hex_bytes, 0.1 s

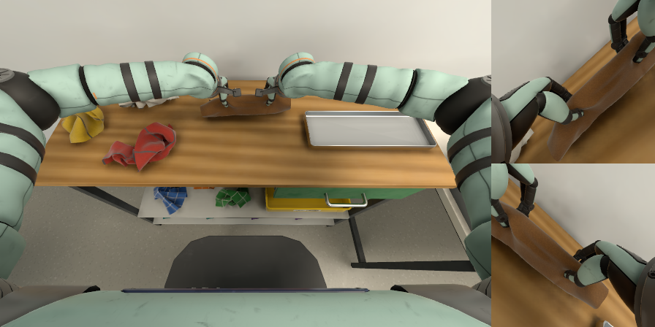R 71 445 457, -14 99 2, -6 -3 100, 0, tips 13 35 103, 20 47 104, 4 45 103. L -61 445 455, 14 99 2, -5 3 -100, 9, tips 13 -31 104, 14 -53 105, 2 -53 106. Base. Head 0 55. Camera 1355, 0 88 47, 100 0 0

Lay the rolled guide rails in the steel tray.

800800800800800800FFF800800800800800800800800800800800800800800800FFF800800800800800800800800800800800800800800
